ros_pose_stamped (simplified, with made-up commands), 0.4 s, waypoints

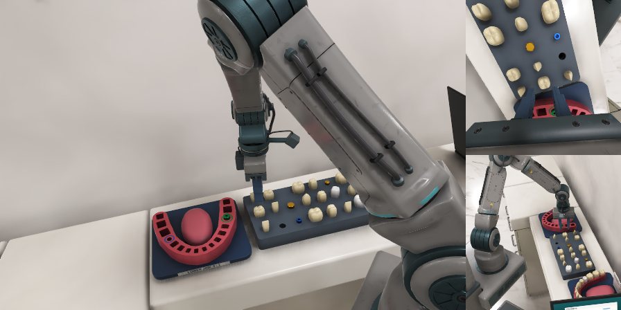R 463 -171 108, 1 -1 -100, -53 85 -1, 30. Base. Camera 77 379 627, 54 -66 -52, -81 -58 -11
pose: {position: {x: 0.4632, y: -0.1706, z: 0.1080}, orientation: {x: -0.276, y: 0.961, z: -0.004, w: 0.002}}
gripper: {position: 0.0299}
base: {forward: 0.0000, left: 0.0000, turn_left: 0.000}

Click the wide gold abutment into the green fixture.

pose: {position: {x: 0.4082, y: -0.2289, z: 0.0985}, orientation: {x: -0.400, y: 0.916, z: -0.002, w: 0.002}}
